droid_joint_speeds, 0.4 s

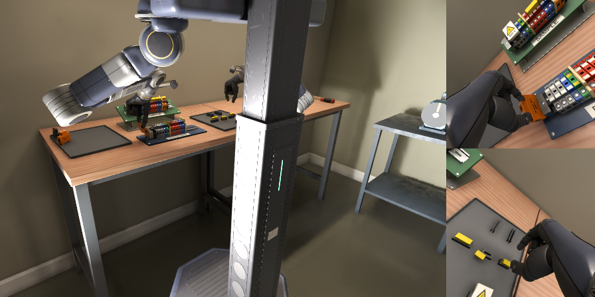R joints 88 44 -72 108 47 -76 0, 456 -370 928, 4 1 -100, 100 4 4, 11, tips 15 28 124, 15 65 125, 6 43 74, -10 40 66, -21 39 60. L joints 53 57 -103 123 17 -89 68, 417 143 902, 4 10 -99, -100 0 -4, 12, tips 15 -27 125, 16 -64 125, 7 -44 66, -10 -42 59, -21 -40 54. Torso joints 590. Base. Camera -579 570 1235, 70 -60 -39, -65 -76 3

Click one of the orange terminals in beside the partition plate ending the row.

[0.00, 0.00, 0.00, 0.00, 0.00, 0.00, 0.00, 0.88, 0.000, 0.000, 0.000, 0.000, 0.000, 0.000, 0.000, 0.000, 0.000, 0.000, 0.000, 0.000, 0.000, 0.000, 0.000, 0.12, -0.06, 0.03, 0.03, 0.06, 0.18, -0.01, 1.00, 0.000, 0.000, 0.000, 0.000, 0.000, 0.000, 0.000, 0.000, 0.000, 0.000, 0.000, 0.000, 0.000, 0.000, 0.000, 0.000, 0.000, 0.000, 0.000]
